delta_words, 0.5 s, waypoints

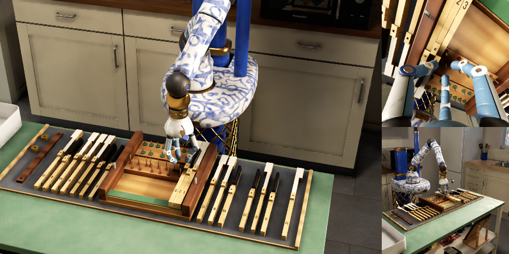R -29 1093 1483, 1 100 -9, -96 4 29, 29, tips 0 -25 147, 19 11 146, -18 11 146. Base. Camera 1197, 0 55 83, 100 -1 0

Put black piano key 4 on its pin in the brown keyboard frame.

R left 121 up 10 away 25 tipaway 2 tipleft 3 close 12t500504500i499500500m501499501 B500500500
